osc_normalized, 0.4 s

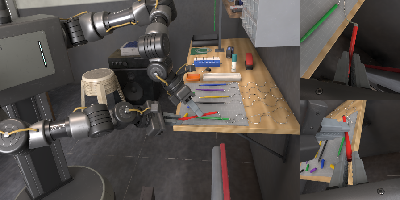R 575 320 66, 29 88 -37, 74 -46 -50, 9. L 612 388 77, 47 36 -81, 82 -51 26, 7. Camera 1111 -234 531, -69 57 -44, 67 74 -9

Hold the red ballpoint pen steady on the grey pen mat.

[-0.042, -0.064, 0.002, 0.000, 0.000, 0.000, 1.00, 0.000, 0.000, 0.000, 0.000, 0.000, 0.000, 1.00]
